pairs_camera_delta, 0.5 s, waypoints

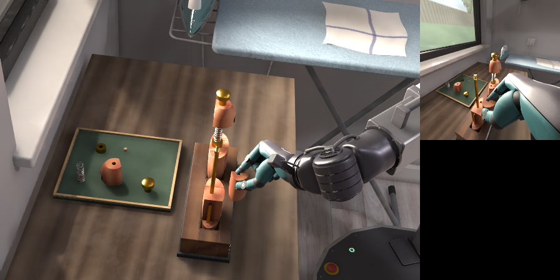R 59 73 1156, -66 52 54, -2 -72 69, 0, tips 15 34 122, 15 65 123, 7 32 70, -8 28 64, -17 31 56. Base. Camera 1053, 9 -72 -69

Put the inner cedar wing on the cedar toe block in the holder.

position x=-3 y=+17 z=-2 rotation rx=-0.1 ry=+0.1 rz=-0.2 thumb thumb_x=+1 thumb_y=+10 thumb_z=-3 index index_x=+1 index_y=-6 index_z=-1 middle middle_x=+0 middle_y=+0 middle_z=+0 ring ring_x=+0 ring_y=+0 ring_z=-1 little little_x=+1 little_y=+0 little_z=+2 | base forward=+0 left=+0 turn_left=+0.0
